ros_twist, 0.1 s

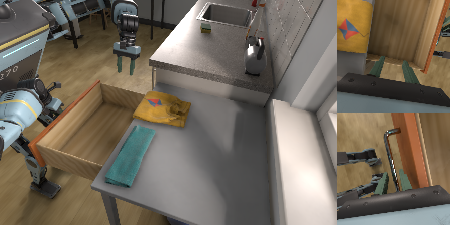R 273 -18 726, 7 34 -94, 100 -1 7, 30. L 519 191 910, 0 -26 -97, -100 0 0, 49. Base. Camera 931 -570 1437, -17 72 -67, 95 30 8

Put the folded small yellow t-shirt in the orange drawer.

right_twist: {linear: {x: -0.003, y: 0.011, z: 0.010}, angular: {x: 0.00, y: 0.00, z: 0.00}}
right_gripper: {position: 0.030}
left_twist: {linear: {x: 0.000, y: 0.000, z: 0.000}, angular: {x: 0.00, y: 0.00, z: 0.00}}
left_gripper: {position: 0.049}
cmd_vel: {linear: {x: 0.000, y: 0.000}, angular: {z: 0.00}}
